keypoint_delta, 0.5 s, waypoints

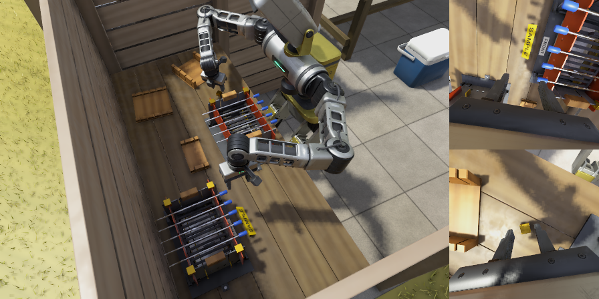R -75 1042 1068, 14 95 27, 89 0 -46, 42. L 10 889 463, 0 100 0, -92 0 -40, 60. Base. Camera 1096, -3 83 56, 100 4 0

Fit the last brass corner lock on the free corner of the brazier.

R501531499498500499499500501 L500500500
